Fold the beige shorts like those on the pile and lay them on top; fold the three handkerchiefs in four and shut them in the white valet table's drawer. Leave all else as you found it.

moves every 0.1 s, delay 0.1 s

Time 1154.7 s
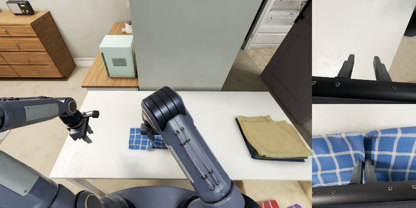C548 R493694353500600502600500497006e504571308 L421658335508600501515500401040e409545278 E500549

R501491499500500500495
R501490498
R501489499
R501488499
R501488500
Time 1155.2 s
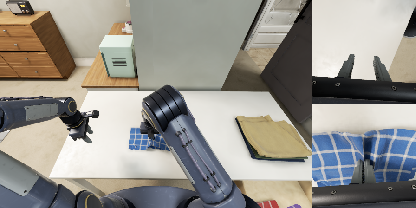C548 R493690352500600501600500497003e505568306 L421658335508600501515500401040e409545277 E500549

R501488499
R501488499
R501488499
R501493499
hold
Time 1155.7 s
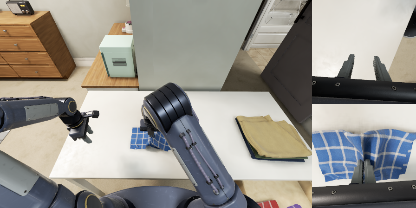C548 R494684352500600502600500497003e506564304 L421658335508600501515500401040e409545278 E500549

hold
hold
hold
R500490499
R500481499
R501476499
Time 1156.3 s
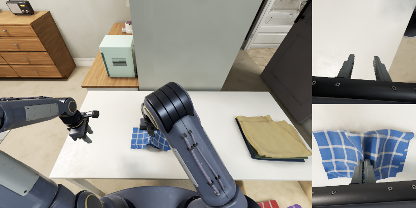C548 R493681352500600502600500497003e507563303 L421658335508600501515500401040e409545277 E500549

R502477499
R501478499
R500477499
R501477499
R501478499501501500500
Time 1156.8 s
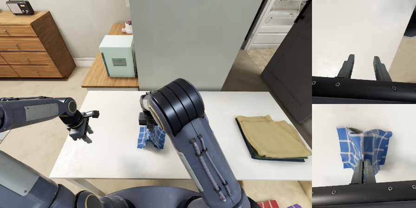C548 R493669352500600502600500497003e510556298 L421658335508600501515500401040e409545278 E500549

R501479499
R502479498500502500500
R504479498500503500500
R507479497500505500500
R508479497500505500500e503491489
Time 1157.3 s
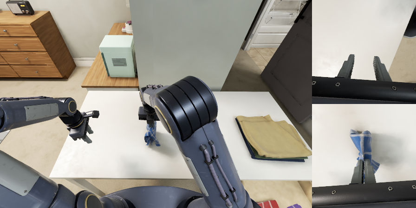C548 R494659352500600502600500494003e513551292 L421658335508600501515500401040e409545278 E500549

R510479496500505500500e504492489
R511480495500505500500
R512482495500504500500
R509488497
R504495498
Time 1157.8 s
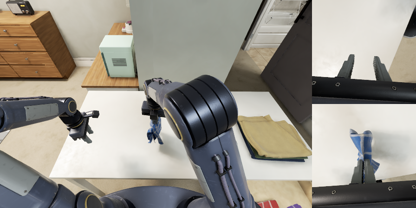C548 R499649350500600502599500485003e516546286 L421658335508600501515500401040e409545278 E500549

R501499499
hold
R501499499500501500500
hold
hold
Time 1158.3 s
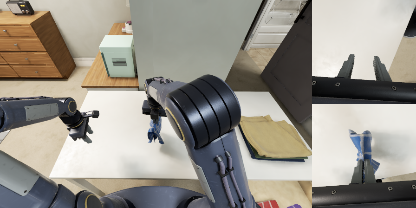C548 R500647350500600502599500484003e517545286 L421658335508600501515500401040e409545278 E500549

hold
R501500499
hold
hold
hold
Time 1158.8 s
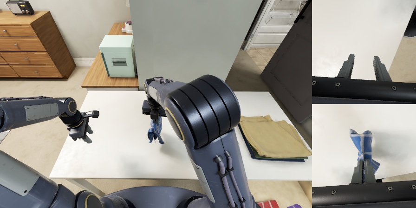C548 R500647350500600502599500484003e517545286 L421658335508600501515500401040e409545278 E500549

hold
hold
hold
hold
hold
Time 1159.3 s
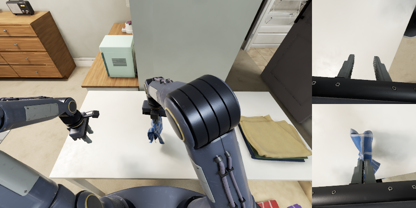C548 R500647350500600502599500484003e517545286 L421658335508600501515500401040e409545278 E500549

hold
hold
hold
hold
hold
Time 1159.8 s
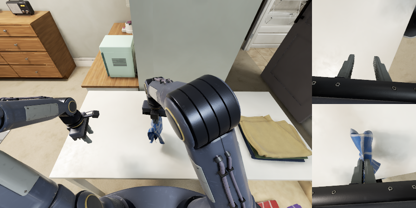C548 R500647350500600502599500484003e517545286 L421658335508600501515500401040e409545278 E500549

hold
hold
R518497498500503500500
R536496497500506500500
R545495496500508500500
R544496494500508500500
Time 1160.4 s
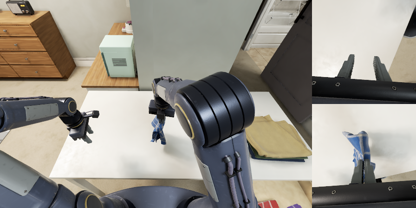C548 R509647350500600502598500479003e521543285 L421658335508600501515500401040e409545278 E500549

R543496493500507499500
R543496492501507499500
R543496492501508499500
R541497491500508500500e516494494
R541497490500508500500e516494494
